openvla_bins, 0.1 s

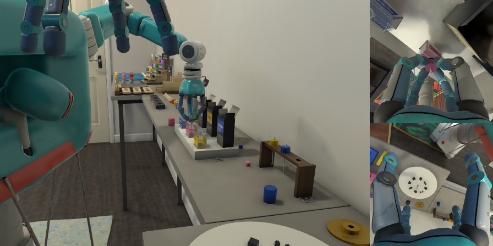R -86 -79 288, -1 97 25, 15 -25 96, 126, tips 0 -73 123, 72 0 123, 0 72 123, -72 0 123. L 23 -20 985, -1 97 25, 98 -4 20, 15, tips 0 14 123, 14 0 122, 0 -15 123, -15 0 122. Base. Camera 321, 1 -97 -25

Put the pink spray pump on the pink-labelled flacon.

128 128 128 128 128 128 255 128 128 128 128 128 128 128 128 128 128 128 128 129 128 128 127 167 138 1 128 128 128 128 128 128 128 128 128 128 128 128 128 128 128
